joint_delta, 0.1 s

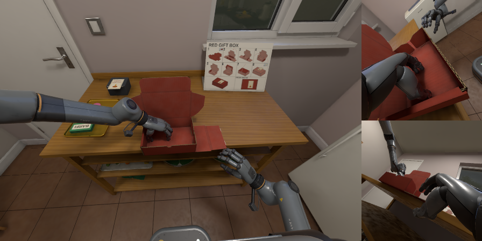R joints -29 12 16 106 131 -70 -105, 392 -213 837, 65 68 -33, 23 24 94, 52, tips 17 13 124, 27 81 125, 6 81 125, -16 81 121. L joints 92 58 -123 95 -19 26 93, 516 68 869, 0 0 -100, -11 99 0, 62, tips 17 -7 123, 27 -85 125, 6 -86 124, -16 -86 121. Torso joints 650. Base. Head -4 47. Camera 126 -6 1405, 68 -5 -73, -7 -100 0

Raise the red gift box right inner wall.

R554495489367553448414501t500500500i500500500r500500500 L472496511488505500478499t500499500i500500501m500500501r500500500 T499 B500500500
